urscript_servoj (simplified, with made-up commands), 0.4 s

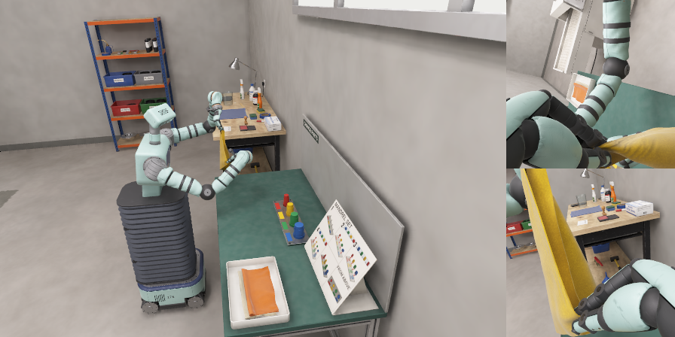R joints 64 21 -9 78 143 -127 58, 475 -34 243, -74 37 -57, 45 89 -1, 0, tips 12 35 106, 19 41 105, 3 42 106. L joints 93 38 -16 94 145 -130 14, 451 57 427, 34 -10 -94, 28 96 0, 0, tips 13 -32 105, 18 -42 105, 3 -41 106. Torso joints 225. Base. Camera 452 -1915 1131, 8 89 -45, 99 -12 -4
right: servoj([1.1095, 0.3664, -0.1614, 1.3604, 2.4980, -2.2109, 1.0066])
right: rq_move(255)
right: set_thumb([0.012, 0.035, 0.106])
right: set_index([0.019, 0.041, 0.105])
right: set_middle([0.003, 0.042, 0.106])
left: servoj([1.6190, 0.6588, -0.2865, 1.6429, 2.5345, -2.2719, 0.2367])
left: rq_move(255)
left: set_thumb([0.013, -0.032, 0.105])
left: set_index([0.018, -0.042, 0.105])
left: set_middle([0.003, -0.041, 0.106])
set_torso([0.225])
set_base([0.000, 0.000, 0.0000])

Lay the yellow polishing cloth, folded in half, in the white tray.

right: servoj([1.0990, 0.4154, -0.1285, 1.4641, 2.3683, -2.1633, 1.0382])
right: rq_move(254)
right: set_thumb([0.014, 0.051, 0.101])
right: set_index([0.017, 0.032, 0.102])
right: set_middle([0.004, 0.037, 0.103])
left: servoj([1.6123, 0.6980, -0.3176, 1.6803, 2.4137, -2.2212, 0.3600])
left: set_thumb([0.013, -0.045, 0.101])
left: set_index([0.017, -0.034, 0.102])
left: set_middle([0.004, -0.037, 0.104])
